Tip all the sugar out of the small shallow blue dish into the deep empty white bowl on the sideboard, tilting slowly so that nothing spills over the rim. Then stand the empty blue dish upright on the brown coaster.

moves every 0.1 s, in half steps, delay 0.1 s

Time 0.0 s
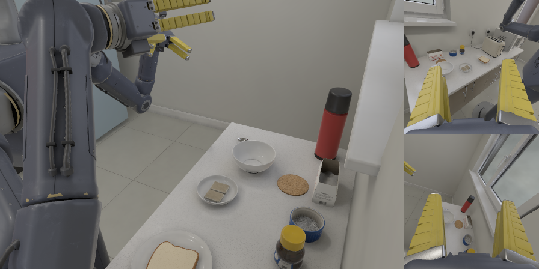C534 R489534399567511574571460442110e455586291 L468586510536518408412475461110e420657563

hold
L514504498
L537508492
L562514485
L581520477
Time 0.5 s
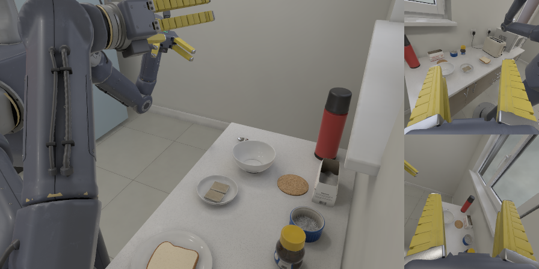C534 R489534399567511574571460442110e455586291 L474587509536518408411475461110e421657563

L590522468502500500500e542498487
L595524458e550498481
L592524452502500498500e551498477
L588526447504500498500e553496476
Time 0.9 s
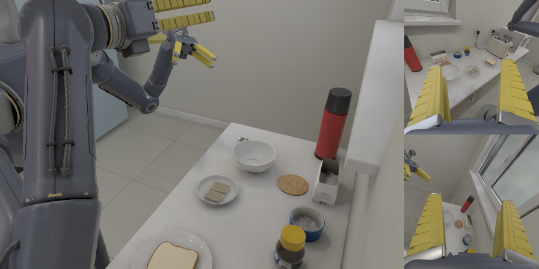C534 R489534399567511573571460442110e455586291 L493592501534519408411475462110e429656561

L587526441504500500500e555494472
L585526437506500501500e558494470
L580526432506500499500
L576526428508500499500
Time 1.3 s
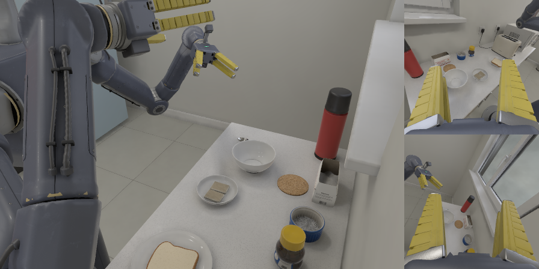C534 R489534399567511573571460442110e455586291 L511597489533522408410477462110e441655555

L573526426508502499500
L571528423508502499500e559490456
L567530421510502499500e560490450
L563530418512504499500e560486450
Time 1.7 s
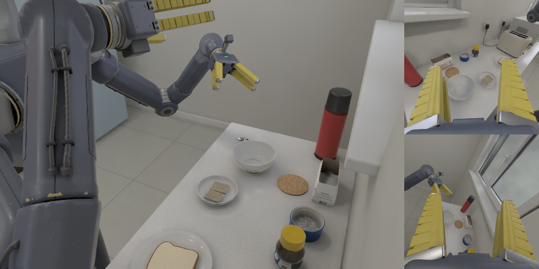C534 R489534399567511573571460442110e455586291 L526603473531527409409479463110e454652548

L562530416512504499500
L560530416514504500500
L558532414516504500500
L554534413516506500500
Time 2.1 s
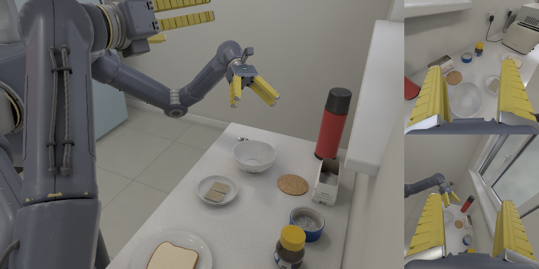C534 R489534399567511573571460442110e455586291 L539610455527536411408483465110e466649537

L550536411516506498500e553476439
L548538411518506498500e551474435
L546540411520508498500e551470437
L544542412522508498500e549464437
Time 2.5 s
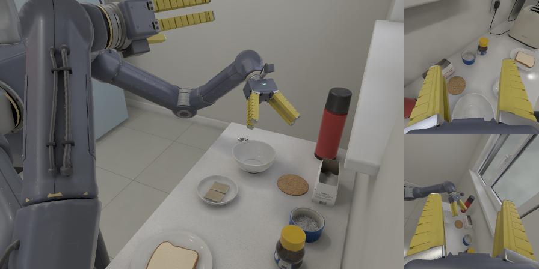C534 R489534399567511573571460442110e455586291 L550618436523547415406488468110e478643525

L542546412522508498500
L538550412524510499500
L536556415526510499500
L531560417526510499500
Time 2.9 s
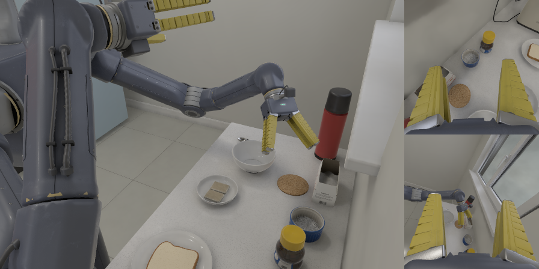C534 R489534399567511573571460442110e455586291 L559630416516563424403494475110e490632508

L527564422526510499500e529464421
L522568430526510499500e525468420
L514564447524510499500e517472435
L510556465520508498500
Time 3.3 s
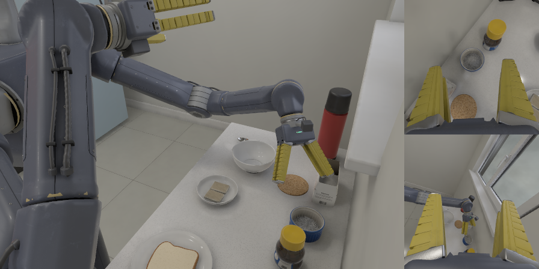C534 R489534398567511573571460442110e455586291 L564644401510576436402498482110e495625493

L504536482512504499500
L501514492
L500502500502500498500
hold
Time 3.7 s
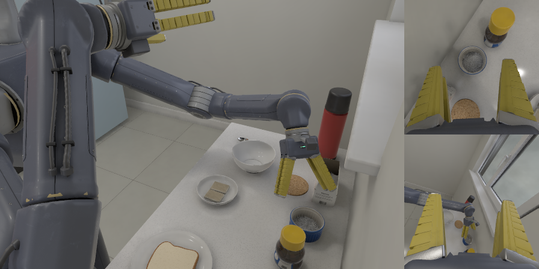C534 R489534399567511574571460442110e455586291 L565649399510579440401500484110e496624489

hold
L501514492
L502536478
L504554466
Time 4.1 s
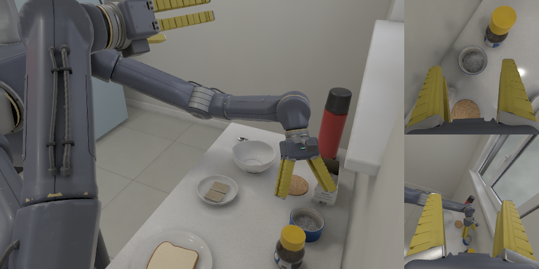C534 R489534399567511574571460442110e455586291 L565651398510579440401500484110e496624489

L504560462
L504558466
L503550470
L504538478
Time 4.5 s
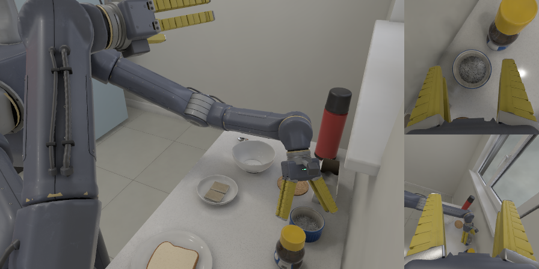C534 R489534399567511574571460442110e455586291 L566663390509579440401500484110e494627481

L504526484
L501516492
hold
hold
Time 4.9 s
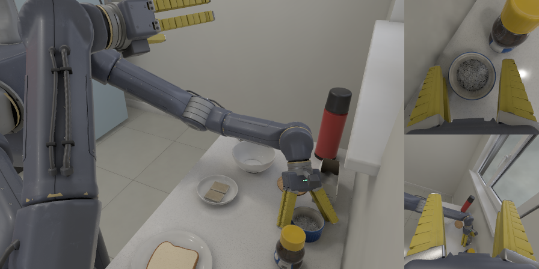C534 R489534398567511574571460442110e455586291 L566668387510579440401500484110e493628476

hold
L500500500
L500500500500500500460
L500500500500500500460
L500500498500500500460
L500500500500500500460
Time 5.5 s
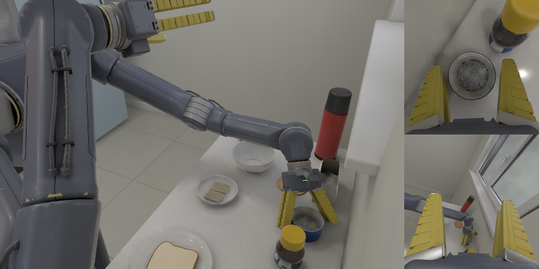C534 R489534399567511574571460442110e455586291 L566668388510579440401500484107e493628476

L500500500500500500460
L500500500500500500460e496504496
L500500500500500500490
L500498500500500500490
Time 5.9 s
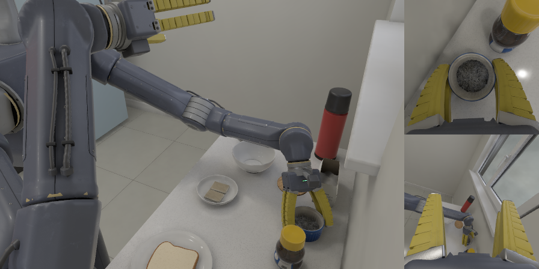C534 R489534399567511574571460442110e455586291 L566668387510579440401500484083e492628476

L500498500500500500490
hold
hold
hold
